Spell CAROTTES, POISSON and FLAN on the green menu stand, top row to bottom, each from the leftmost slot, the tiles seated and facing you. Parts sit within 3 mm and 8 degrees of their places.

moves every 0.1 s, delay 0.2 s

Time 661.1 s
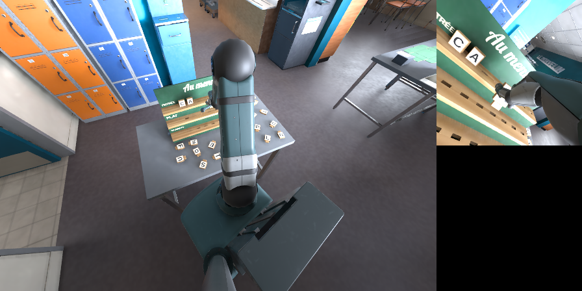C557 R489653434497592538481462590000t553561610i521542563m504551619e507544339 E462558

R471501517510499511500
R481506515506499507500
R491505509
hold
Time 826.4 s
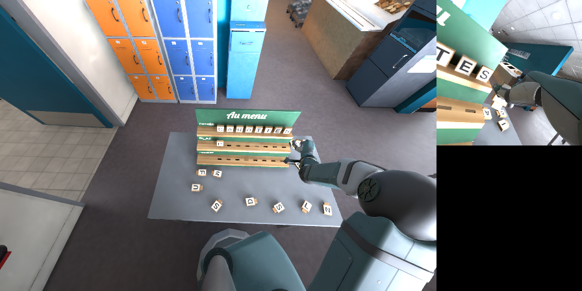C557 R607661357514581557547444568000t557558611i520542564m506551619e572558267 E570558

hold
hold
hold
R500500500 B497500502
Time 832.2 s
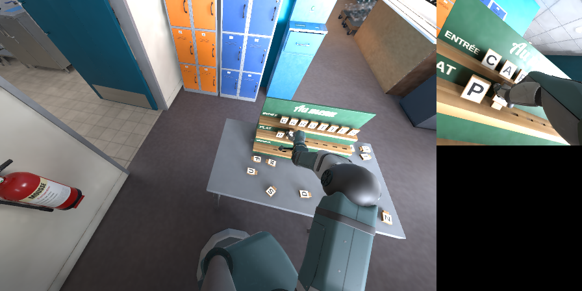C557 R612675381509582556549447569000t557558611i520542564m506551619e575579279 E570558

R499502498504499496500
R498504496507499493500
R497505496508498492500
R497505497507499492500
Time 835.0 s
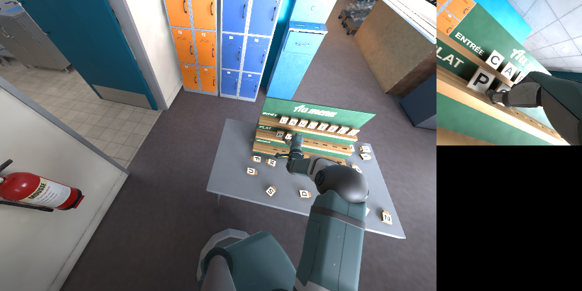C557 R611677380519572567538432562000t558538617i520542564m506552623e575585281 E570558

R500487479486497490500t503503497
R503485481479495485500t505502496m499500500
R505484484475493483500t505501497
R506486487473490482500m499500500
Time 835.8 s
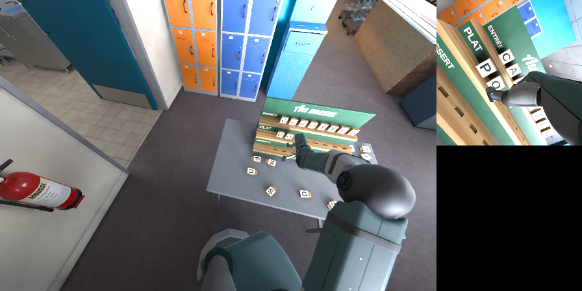C557 R615669366541586529504466594000t563541613i520542564m505552623e572563271 E570558

R507496488474482486500
R508497487474481488500
R509498485474479489500
R509499483475477490500
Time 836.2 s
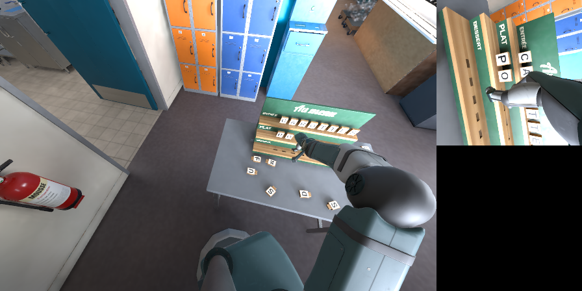C557 R618667361555583509477505597000t563541613i520542564m504552623e572560269 E570558

R509500480475476492500
R509500478476476494500
R510499476476475495500
R512498473477474497500
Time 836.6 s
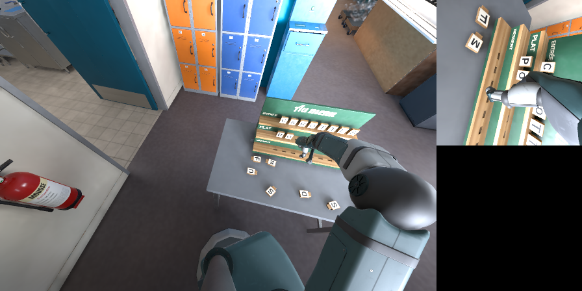C557 R622666353565576500450542576000t563541613i520542564m504552623e574561268 E570558

R513497471477473499500
R514497470478473502500
R514496470480475504500
R514496472483477505500
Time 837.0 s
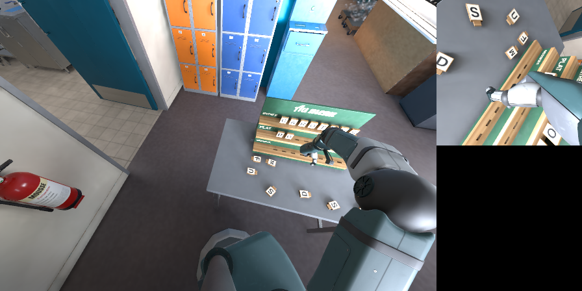C557 R626665342567574501430563535000t563541613i520542564m504552623e577562268 E570558

R511500478488482505500
R509503484491488504500
R505503492495494503500
R502501497498498501500
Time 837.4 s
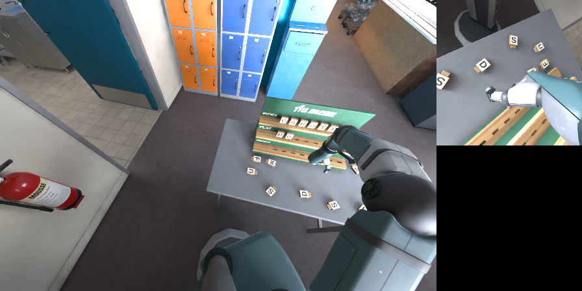C557 R631664332561579505421562498000t563541613i520542564m504552623e581564267 E570558

hold
hold
hold
B505500500
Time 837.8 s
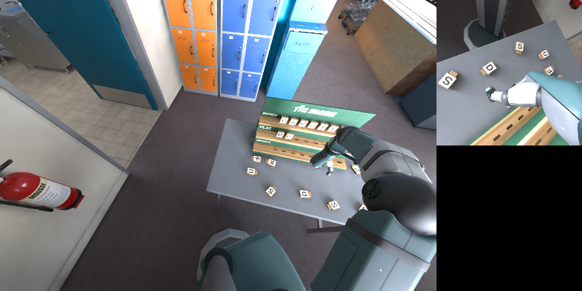C557 R632665330560580505420560493000t563541613i520542564m504552623e582564267 E570558

B514500500
B526500500
B536500499
B546500499
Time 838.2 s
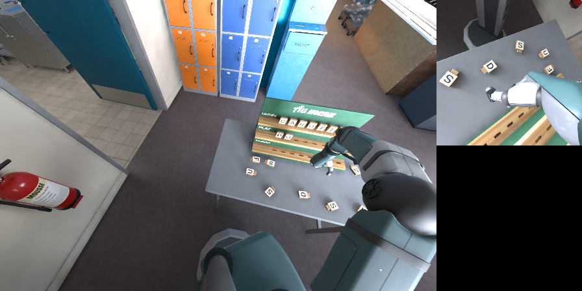C557 R632665330560580505420560494000t563541613i520542564m504552623e582564267 E570558

B553500499
B560500499
B565500499
B569500500
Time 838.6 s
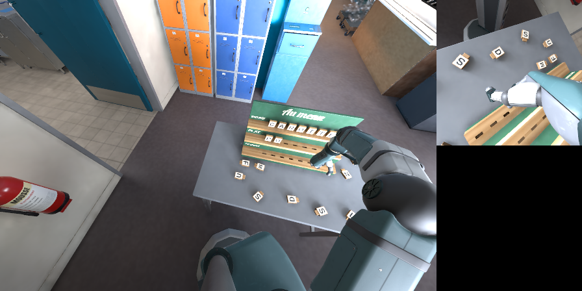C557 R632665330560580505420560494000t563541613i520542564m504552623e582564267 E570558

B571500500
B571500500
B568500500
B565500500
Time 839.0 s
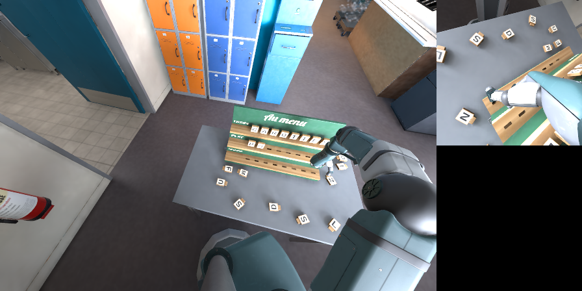C557 R632665330560580504420560494000t563541613i520542564m504552623e581564267 E570558

B560500500
B553500501
B544500501
B535500500
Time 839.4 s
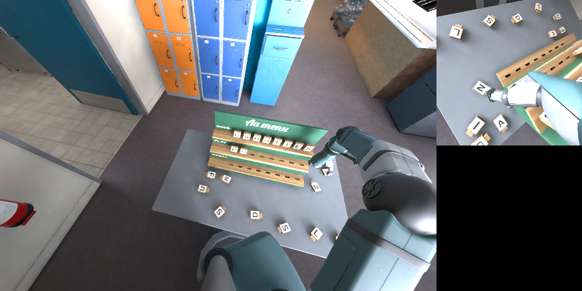C557 R631665330560580504420560493000t563541613i520542564m504552623e581564267 E570558

B525500500
B514500500
hold
hold
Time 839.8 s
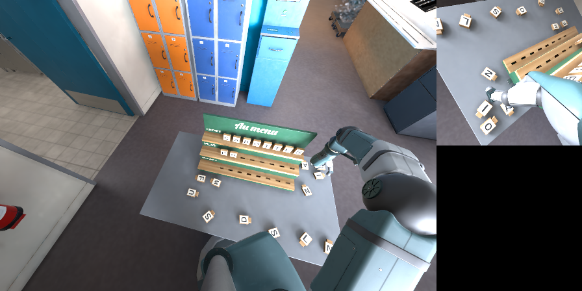C557 R631665330560580504420560493000t563541613i520542564m504552623e581564267 E570558

hold
hold
hold
hold
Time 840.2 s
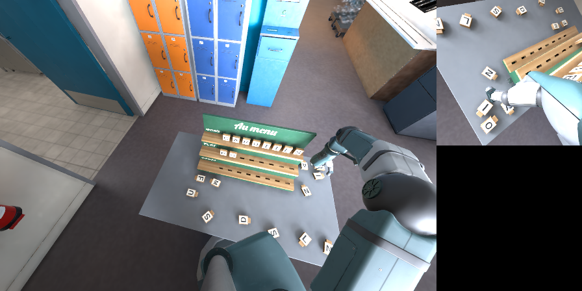C557 R632665330560580504420560494000t563541613i520542564m504552623e581564267 E570558

R505509501
R511519502
R514531505
R513537508499500500500
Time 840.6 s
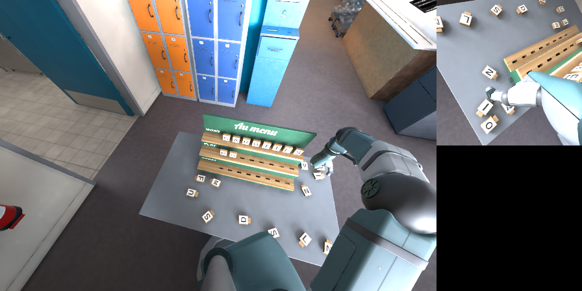C557 R634669331560580504420560494000t563541613i520542564m504552623e583567268 E570558

R510539510
R508537511500500500500
R505530509501500499500
R502521507
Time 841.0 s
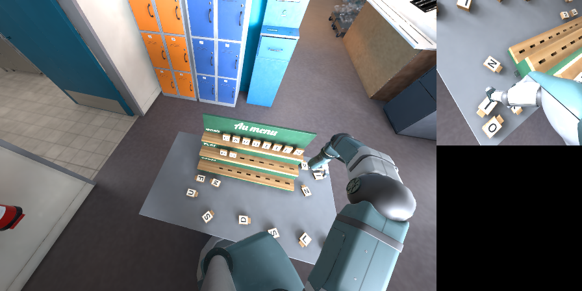C557 R638684334559581503420559493000t564541613i520542564m504552623e588582273 E570558

R500511504
hold
hold
hold
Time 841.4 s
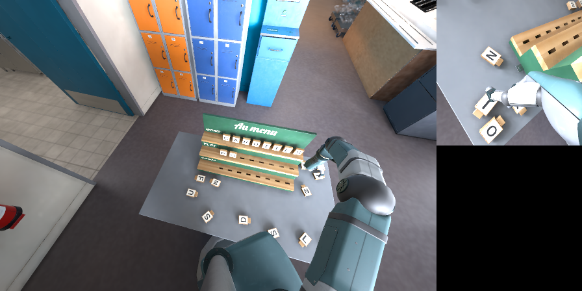C557 R639690336560580504420560494000t564541613i520542564m504552623e588587275 E570558

hold
Rt509492497m500493495
Rm500492494
Rt506496497m501493495
Rt498513498m501496495
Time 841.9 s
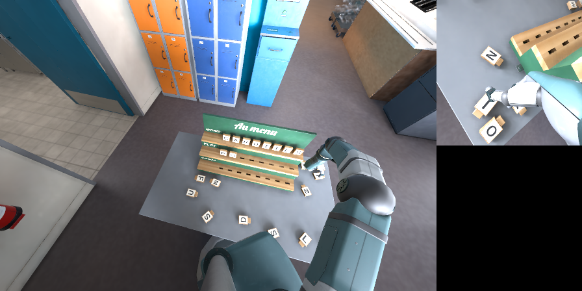C557 R639690336560580504420560494000t568537612i520542564m504548621e588587275 E570558

Rm500497496
Rt497511499m500498496
Rt499504500m500499497
hold
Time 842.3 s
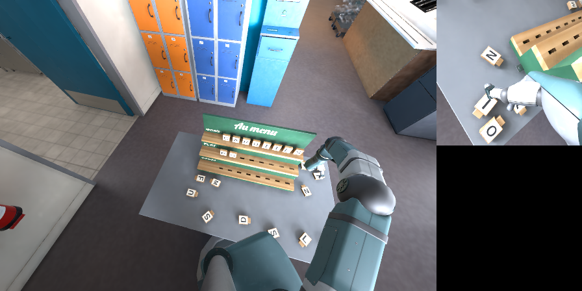C557 R639690337560580504420560494000t569546609i520542564m505542614e588587275 E570558

hold
R508502499t501497500
R516503499
R521506499t501498500
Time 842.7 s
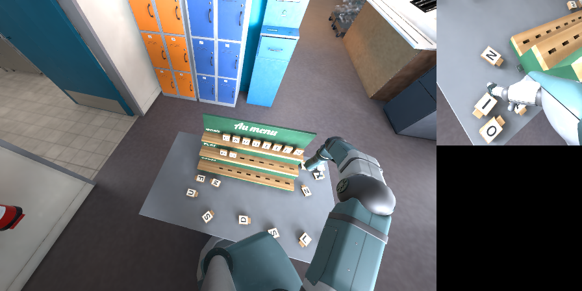C557 R639690337560580504420560494000t569548609i520542564m505542612e589588275 E570558

R521508499
R517512499500499500500t500501500
R512515499
R506516499
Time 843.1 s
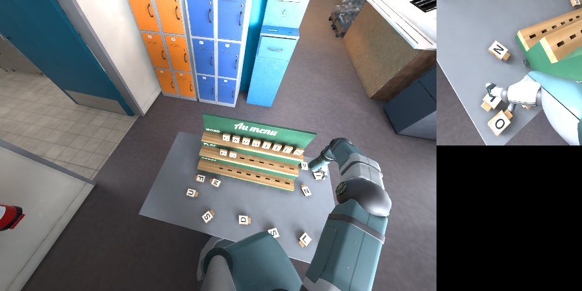C557 R647693336560580504420560493000t570546609i520542564m505542612e593596274 E570558

R502515500
R500512500
R500508500
R500506498
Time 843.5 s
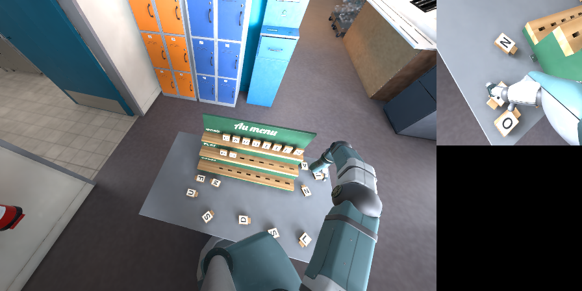C557 R650699336559580504420560493000t569547609i520542564m505542612e594603275 E570558

R500505497
R500503497
R500501498
R500502499
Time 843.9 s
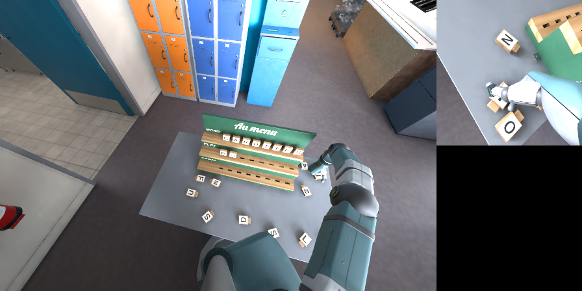C557 R650702335560580504420560493000t569547609i520542564m505542612e594603275 E570558

Rm500500501
R500502499m500500501
Rm500501502
Rm500502502
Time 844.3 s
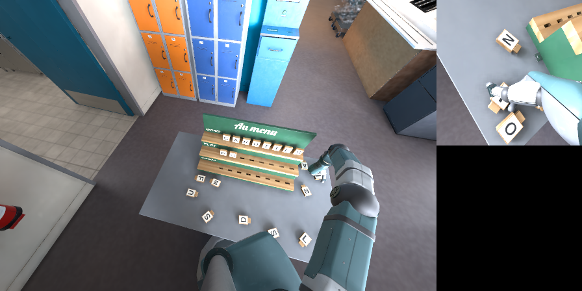C557 R650702335560580505420560493000t569547609i520542564m505540611e594603275 E570558

Rm500504503
hold
Rt491508502m500504502
hold
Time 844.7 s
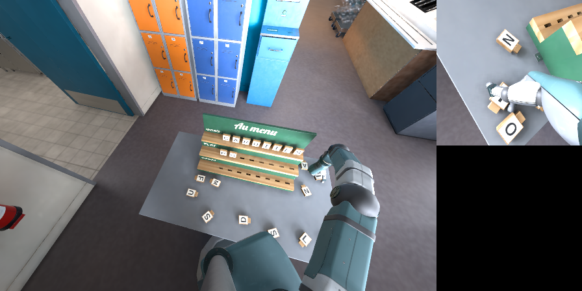C557 R650702335560580505420560493000t569547609i520542564m505540611e594603275 E570558

Rt491508501
Rt492507500
Rt492505500m500504502
Rt491507500m500504503
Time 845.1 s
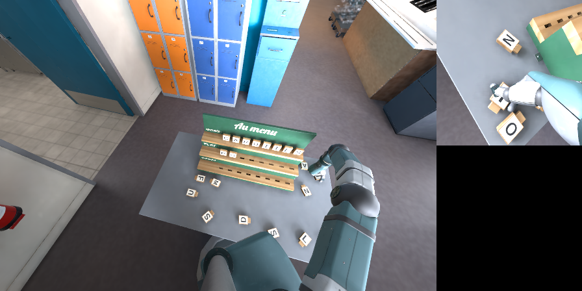C557 R650702335560580505420560493000t560555611i520542564m505540611e594603275 E570558

Rt491509498
hold
Rt494506499m500501501
R500503500t494506499
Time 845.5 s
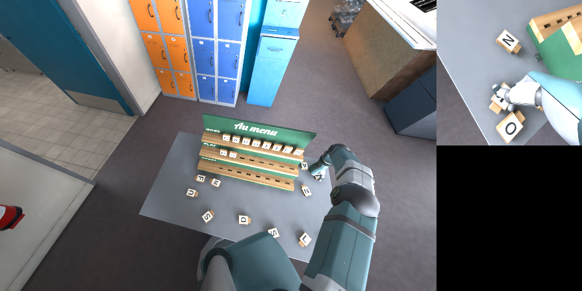C557 R650702335560580504420560493000t556557612i520542564m505542612e594603275 E570558

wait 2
R500501500
R500498500t495505499
R500494500
R500489500
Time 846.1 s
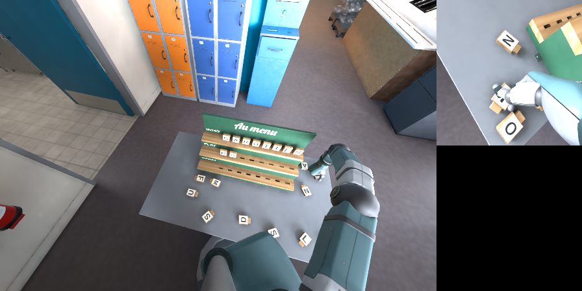C557 R650702335559580504420560493000t556557612i520542564m505543613e594602274 E570558

R500486500
R500486500
R500492500
hold
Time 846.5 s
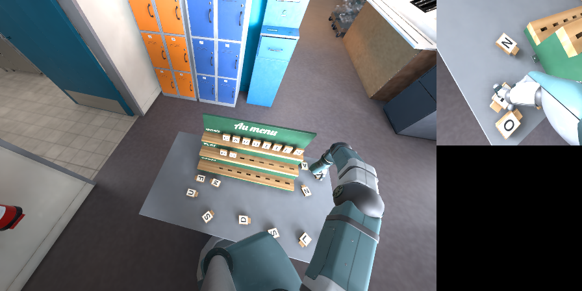C557 R650697335560580505420560493000t555558612i520542564m505544614e594598274 E570558

hold
hold
R500499500
hold
R501499500
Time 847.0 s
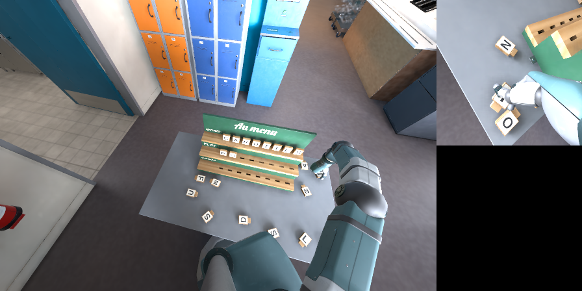C557 R650696335560580504420560493000t555558612i520542564m505544614e594598274 E570558

hold
hold
hold
Rt492505499m500505503
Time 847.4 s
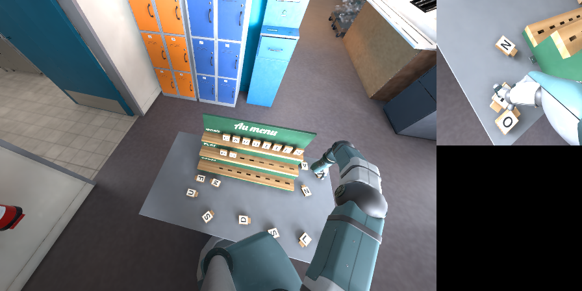C557 R650696335560580504420560493000t555558612i520542564m505544614e594598274 E570558

hold
Rt492506498m500505503
Rm500502502
Rt494504499m500498501
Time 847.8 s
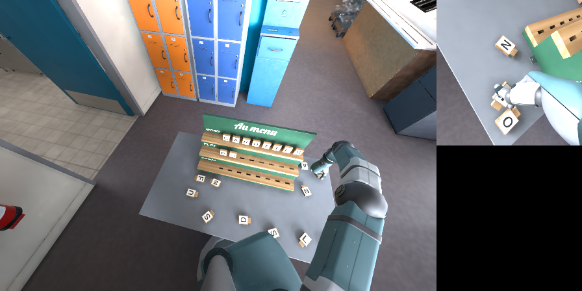C557 R650696335560580504420560493000t553560611i520542564m505551618e594598274 E570558

hold
hold
hold
hold
